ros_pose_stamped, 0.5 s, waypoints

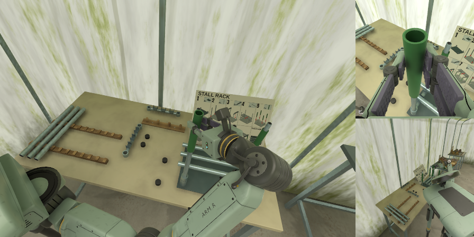R 643 -231 410, 36 83 -41, 92 -40 1, 25. Base. Camera 313 -408 781, 57 44 -70, 67 -74 9
pose: {position: {x: 0.6426, y: -0.2311, z: 0.4104}, orientation: {x: -0.701, y: -0.464, z: -0.455, w: 0.294}}
gripper: {position: 0.0248}
base: {forward: 0.0000, left: 0.0000, turn_left: 0.000}

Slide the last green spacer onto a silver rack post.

pose: {position: {x: 0.6430, y: -0.2308, z: 0.2795}, orientation: {x: -0.700, y: -0.464, z: -0.455, w: 0.295}}
gripper: {position: 0.0000}
